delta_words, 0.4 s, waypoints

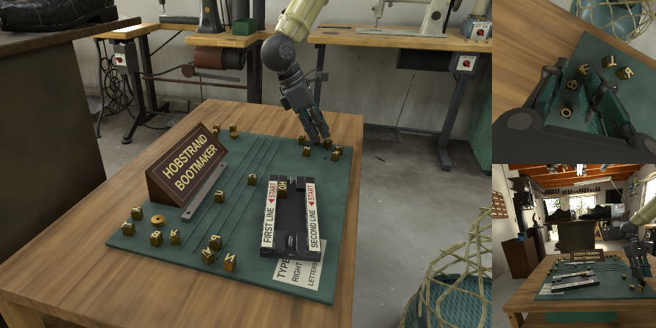R 192 381 829, 50 87 -7, -14 0 -99, 29. Base. Camera 432, 0 50 86, 100 0 0

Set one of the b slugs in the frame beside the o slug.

R up 1 close 18 B500500500
